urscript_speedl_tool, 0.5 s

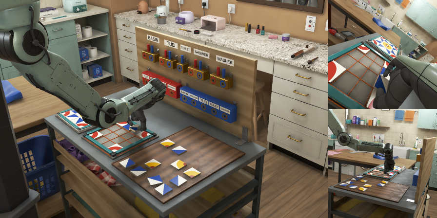R -165 853 1506, -4 100 -2, -68 -1 73, 25, tips 23 26 129, 22 86 131, 8 54 76, -14 51 68. Base. Camera 893, -2 45 89, 100 4 0

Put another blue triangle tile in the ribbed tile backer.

speedl(in_tool([-0.017, 0.023, 0.024, -0.01, 0.02, 0.00]), a=5)
rq_move(232)
set_thumb([0.000, 0.000, 0.000])
set_index([0.000, 0.000, 0.000])
set_middle([0.000, 0.000, 0.000])
set_ring([0.000, 0.000, 0.000])
set_base([0.000, 0.000, 0.000])
